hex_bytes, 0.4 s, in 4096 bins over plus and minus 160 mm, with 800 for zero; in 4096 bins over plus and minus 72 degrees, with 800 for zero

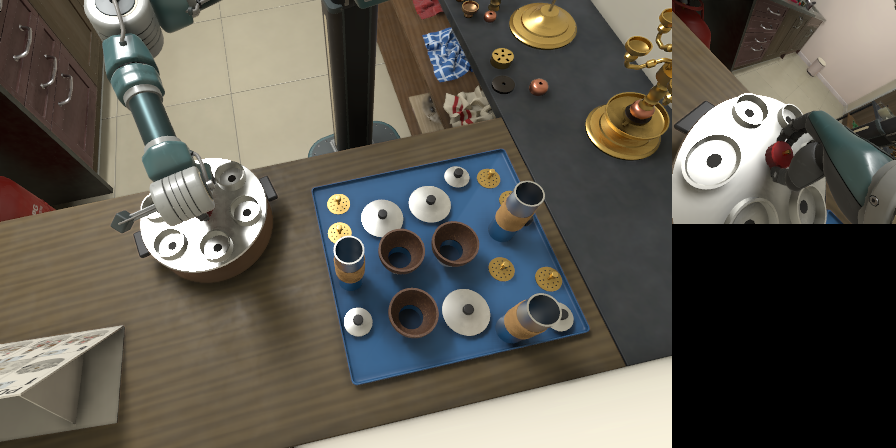R -309 699 378, 0 100 1, -44 -1 90, 34, tips 13 20 124, 24 69 126, 6 69 126, -10 40 57, -21 40 52. Base. Camera 811, -5 90 43, 100 5 0

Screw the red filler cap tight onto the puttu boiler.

8058028087FD7FECD1CBA8047F880D8008008008008008007F48097F9800800800802803801
